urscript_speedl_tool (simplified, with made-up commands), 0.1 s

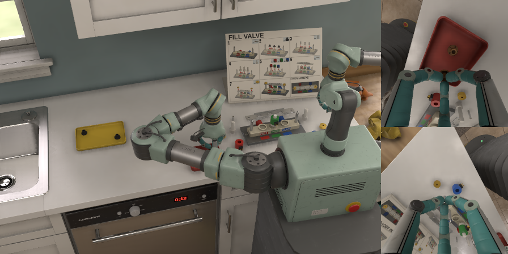R 516 1175 1341, 0 100 0, -80 0 -60, 3, tips 0 -9 146, 9 5 146, -8 4 146. L 60 1262 1206, 1 100 0, -94 1 34, 8, tips 0 11 132, 11 -6 132, -10 -6 132. Base. Camera 1312, -1 69 73, 100 2 0

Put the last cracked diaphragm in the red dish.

right: speedl(in_tool([0.000, 0.000, 0.000, 0.00, 0.00, 0.00]), a=5)
right: rq_move(255)
right: set_thumb([0.000, 0.000, 0.000])
right: set_index([0.000, 0.000, 0.000])
right: set_middle([0.000, 0.000, 0.000])
left: speedl(in_tool([0.011, 0.008, 0.006, 0.00, 0.00, 0.00]), a=5)
left: rq_move(255)
left: set_thumb([0.000, 0.000, 0.000])
left: set_index([0.000, 0.000, 0.000])
left: set_middle([0.000, 0.000, 0.000])
set_base([0.000, 0.000, 0.00])
